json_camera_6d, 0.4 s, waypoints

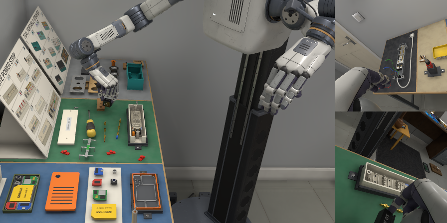R -236 -49 1592, -11 86 50, 96 23 -18, 14, tips 15 27 124, 15 68 125, 6 45 63, -10 43 56, -22 42 51. L 245 -28 871, -10 87 49, 78 -24 58, 96, tips 15 12 123, 21 -106 124, 4 -106 125, -13 -107 122, -28 -104 102. Base. Camera 846, 10 -87 -49
{"right": {"position": [-0.236, -0.049, 1.592], "rotation": [0.269, -0.454, 0.849, 0.957, 0.225, -0.182], "gripper": 0.014, "thumb": [0.015, 0.027, 0.124], "index": [0.015, 0.068, 0.125], "middle": [0.006, 0.045, 0.063], "ring": [-0.010, 0.043, 0.056], "little": [-0.022, 0.042, 0.051]}, "left": {"position": [0.245, -0.028, 0.871], "rotation": [-0.620, -0.439, 0.651, 0.779, -0.241, 0.579], "gripper": 0.096, "thumb": [0.015, 0.012, 0.123], "index": [0.021, -0.106, 0.124], "middle": [0.004, -0.106, 0.125], "ring": [-0.013, -0.107, 0.122], "little": [-0.028, -0.104, 0.102]}, "base": [0.000, 0.000, 0.000]}

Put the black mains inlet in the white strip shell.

{"right": {"position": [-0.131, 0.028, 1.479], "rotation": [-0.017, -0.495, 0.869, 0.994, 0.088, 0.069], "gripper": 0.000, "thumb": [0.018, 0.048, 0.117], "index": [0.018, 0.047, 0.119], "middle": [0.006, 0.045, 0.063], "ring": [-0.010, 0.043, 0.056], "little": [-0.021, 0.042, 0.051]}, "left": {"position": [0.245, -0.028, 0.871], "rotation": [-0.620, -0.440, 0.650, 0.779, -0.241, 0.579], "gripper": 0.096, "thumb": [0.015, 0.012, 0.123], "index": [0.021, -0.106, 0.124], "middle": [0.004, -0.106, 0.125], "ring": [-0.013, -0.107, 0.122], "little": [-0.028, -0.104, 0.102]}, "base": [0.000, 0.000, 0.000]}
